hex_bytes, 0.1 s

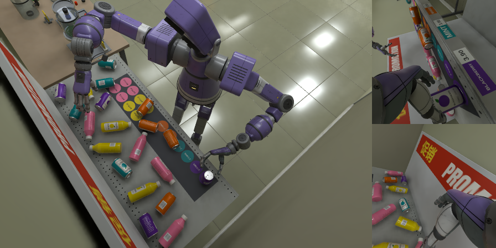R -355 871 512, -1 99 -11, -14 -11 -98, 96, tips 15 -12 123, 21 106 124, 4 106 125, -13 107 122. L 207 1139 281, -35 33 -87, 93 0 -37, 78, tips 15 0 125, 21 -92 126, 4 -93 126, -13 -93 122. Base. Camera 1214, 6 90 42, 100 -7 0

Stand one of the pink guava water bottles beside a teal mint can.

8008008008008008000008008008008008008008008008008008008007477FA80F8008008003207FF7F3800800800800800800800800800800800800800
